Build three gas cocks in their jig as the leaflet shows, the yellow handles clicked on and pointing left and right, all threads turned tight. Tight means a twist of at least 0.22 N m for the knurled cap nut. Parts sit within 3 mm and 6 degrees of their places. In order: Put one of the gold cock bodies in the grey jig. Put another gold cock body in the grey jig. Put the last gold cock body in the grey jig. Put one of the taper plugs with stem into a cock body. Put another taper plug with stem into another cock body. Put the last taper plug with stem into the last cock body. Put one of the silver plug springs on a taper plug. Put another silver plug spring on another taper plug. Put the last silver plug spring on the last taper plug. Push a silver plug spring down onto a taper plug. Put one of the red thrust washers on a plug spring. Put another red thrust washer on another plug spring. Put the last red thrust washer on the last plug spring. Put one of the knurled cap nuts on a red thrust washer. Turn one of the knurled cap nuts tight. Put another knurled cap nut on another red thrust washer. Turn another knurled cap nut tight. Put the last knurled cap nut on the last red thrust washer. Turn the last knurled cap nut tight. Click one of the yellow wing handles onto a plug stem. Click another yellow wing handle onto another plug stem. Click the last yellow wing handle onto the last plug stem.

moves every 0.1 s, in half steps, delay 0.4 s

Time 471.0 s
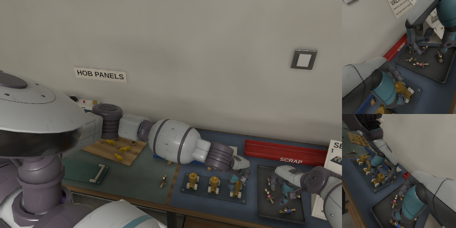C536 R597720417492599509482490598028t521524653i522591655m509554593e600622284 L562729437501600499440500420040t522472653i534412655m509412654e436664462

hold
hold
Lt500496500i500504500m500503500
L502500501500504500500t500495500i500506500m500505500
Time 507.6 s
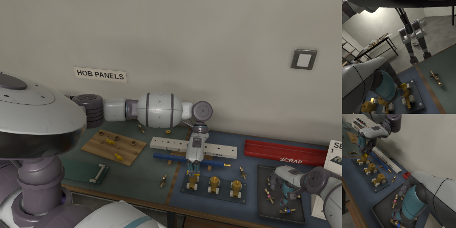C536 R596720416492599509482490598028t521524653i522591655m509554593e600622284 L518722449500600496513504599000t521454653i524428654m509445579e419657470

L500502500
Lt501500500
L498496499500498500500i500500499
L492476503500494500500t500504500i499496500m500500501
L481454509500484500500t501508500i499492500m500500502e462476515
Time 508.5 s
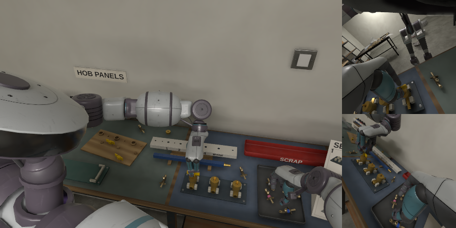C536 R597720416492599509482490598028t521524653i522591655m509554593e600622284 L517719449499600496510504599005t521459653i524424655m509445579e417657470

L394502547498406499500i500501500e302484477
L397500546498406499500e310474463
L397502544499406497500m500499502e321466452
L397502546499408497500e333460444
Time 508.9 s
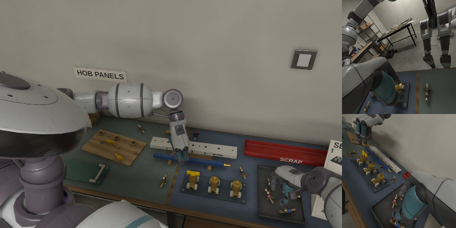C536 R597719417492599509482490598028t521524653i522591655m509554593e600622284 L501712456502600497460504592012t521465653i523419655m509447587e390653474

L397504544499410497500m500499502e352458439
L402502544499414497500m500499502
L408500540499418497500
L413502538501422498500m500499501
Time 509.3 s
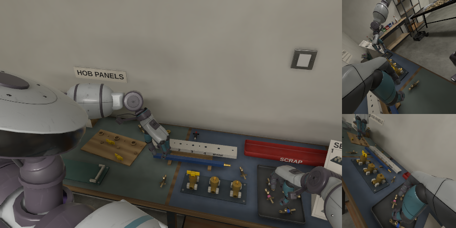C536 R597719416492599509482489598028t521524653i522591655m509554593e600622284 L480712466503600498412503547011t521465653i523419655m509447591e352647467

L415502539500422500500
L415502539500422500500
R500502500 L414506540502422501500
L412522540502422501500
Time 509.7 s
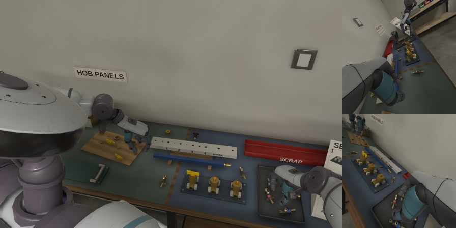C536 R597719417492599509482490598028t521524653i522591655m509554593e600622284 L460712474504600500401504487012t521465653i523419655m509446593e325639455

L417542539502424501500
L443558528502448501500
L472564515502474501500
L491550505
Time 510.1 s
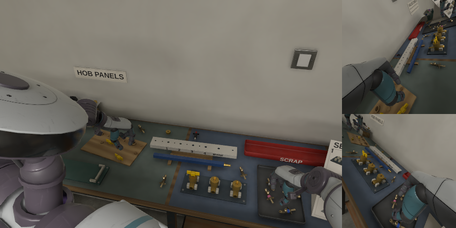C536 R597720416492599509482490598028t521524653i522591655m509554593e600622284 L442713482504600502423504437012t521465653i523419655m509446593e311634444

L500528500501498503500
L501510498
hold
hold
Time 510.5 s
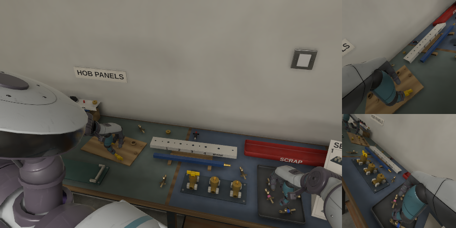C536 R597720416492599509482490598028t521524653i522591655m509554593e600622284 L432724487504600503446505416012t521465653i523419655m509446593e308635441

hold
L502518501500504500500
L502536501500508500500e508502507
L502546501e511508509
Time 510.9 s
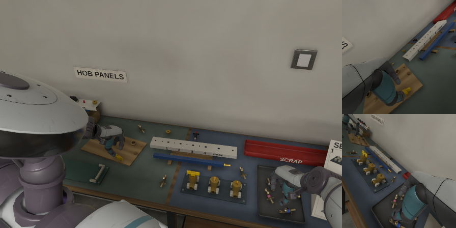C536 R597720416492599509482490598028t521524653i522591655m509554593e600622284 L432726487503600504447505416012t521465653i523419655m509446593e309636442

L502538501500504500500
L501530498
L498518499
L500506500
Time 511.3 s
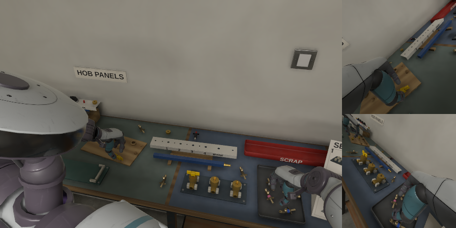C536 R597720416492599509482490598028t521524653i522591655m509554593e600622284 L432731487503600504444505417012t521465653i523419655m509446593e309637442

hold
hold
hold
Lt500497500i500503500
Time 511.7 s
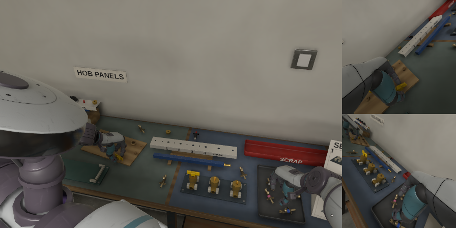C536 R597720416492599509482490598028t521524653i522591655m509554593e600622284 L432736487503600503443504418012t521465653i523419655m509446593e311639443

Lt500496500i500505500
Lt500496500i501505500
Lt500496500i501505500
Lt500496500i501505500
Lt500496500i500505500
Lt500496500i500505500
Lt500497499i500504499
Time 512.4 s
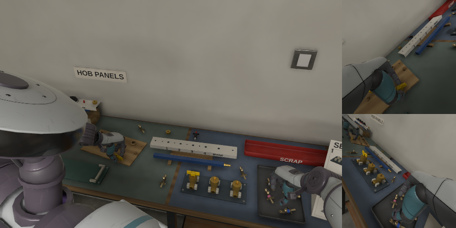C536 R597720416492599509482490598028t521524653i522591655m509554593e600622284 L432736487503600503443504418007t521461653i523423655m509446593e311639443

Lt501490497i502510496m500500497
Lt502483494i503517493m500501496
Lt502482494i503517493
Lt502482494i503517494m500500496
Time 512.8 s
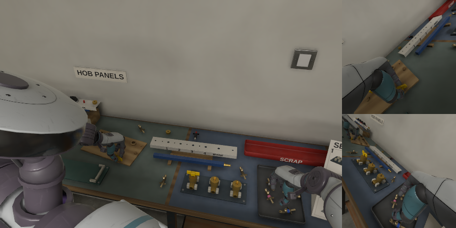C536 R597720416492599509482490598028t521524653i522591655m509554593e600622284 L432736487503600503443504418002t521458653i524427655m509446593e311639443

L500496500m500500496
L500492500m500500496
L500478500m500500496
L500456500
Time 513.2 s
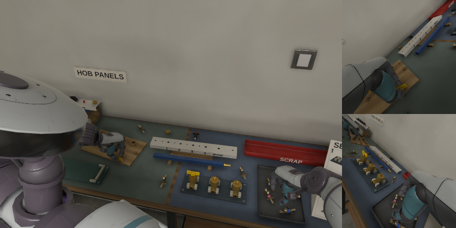C536 R597720416492599509482490598028t521524653i522591655m509554593e600622284 L432736487503600503443504418000t521457653i524429654m509447589e311639443

L502426501m500500496
L503402499
L522398489500496500500m500499497
L553416476499492502500
